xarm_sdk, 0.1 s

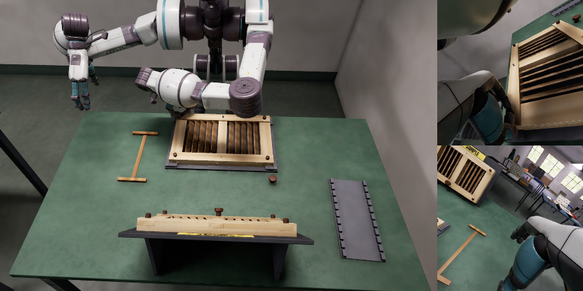R 501 -459 279, 0 0 -100, 100 0 0, 119, tips 21 -14 152, 30 130 154, 6 130 155. L 364 -137 48, -1 4 -100, 34 -94 -4, 3, tips 24 -41 133, 27 -71 135, 9 -56 79. Base. Camera 1401 80 1055, -64 -3 -76, -4 100 0
right.set_servo_cartesian([501.3, -459.1, 279.1, 179.9, 0.3, 90.0])
right.set_gripper_position(850)
right.move_thumb(21.3, -13.5, 151.9)
right.move_index(29.9, 129.6, 153.6)
right.move_middle(5.8, 130.3, 154.5)
left.set_servo_cartesian([364.4, -137.4, 48.1, -177.7, -0.1, 19.9])
left.set_gripper_position(18)
left.move_thumb(24.1, -40.7, 132.8)
left.move_index(27.1, -71.3, 134.7)
left.move_middle(8.8, -55.9, 79.1)
base.move(0.0, 0.0, 0.0)

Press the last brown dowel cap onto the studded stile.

right.set_servo_cartesian([501.5, -459.1, 279.3, 179.9, 0.3, 90.0])
right.move_thumb(21.3, -13.4, 152.0)
right.move_index(30.0, 129.5, 153.6)
right.move_middle(5.7, 130.2, 154.5)
left.set_servo_cartesian([363.4, -137.7, 46.3, -177.8, -0.1, 20.0])
left.set_gripper_position(0)
left.move_thumb(25.1, -46.6, 130.6)
left.move_index(28.0, -65.9, 132.6)
left.move_middle(8.9, -56.0, 79.1)
base.move(-0.1, 0.0, 0.0)
